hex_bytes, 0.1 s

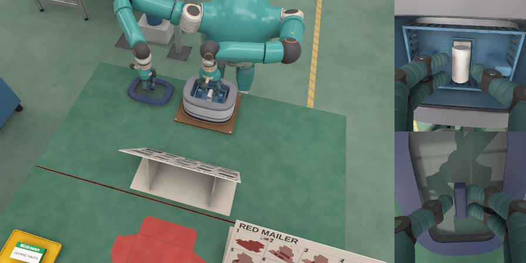R -232 1065 904, 0 100 1, 30 -1 95, 15, tips 0 -17 146, 12 15 147, -12 16 147. L 62 971 799, 6 100 -2, -95 6 31, 23, tips 0 20 145, 12 -20 146, -12 -20 146. Base. Camera 1100, 0 86 52, 100 0 0

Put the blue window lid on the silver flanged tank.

800800800800800800FFF8008198048007EE8048007E88048007FE7D8800800800CD9800800800800800800800800800800800800
